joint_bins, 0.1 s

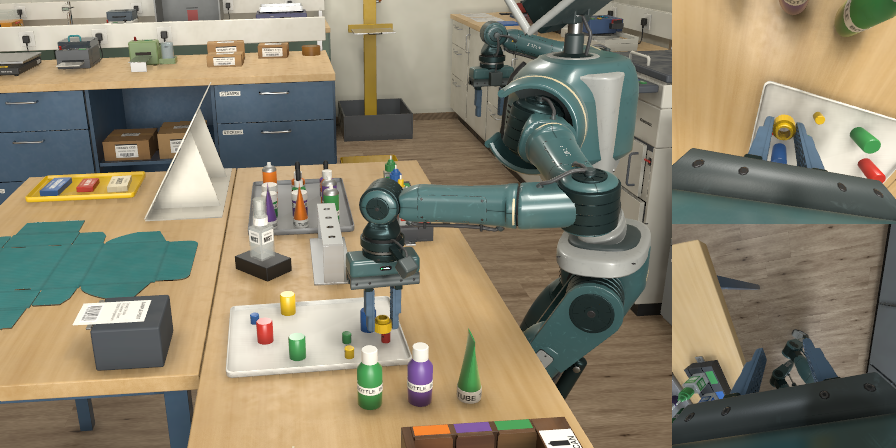R joints 131 95 -112 122 -82 107 -96, 308 -418 191, 0 0 -100, -82 -58 0, 52. L joints 102 122 -105 111 -97 87 -64, 198 575 59, 0 0 -100, 81 59 0, 29. Torso joints 391. Base. Camera -236 1572 650, 43 -83 -36, -89 -45 -2

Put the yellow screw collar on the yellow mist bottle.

128 128 128 128 128 128 128 121 129 122 128 141 129 131 167 0 128 128 128 128
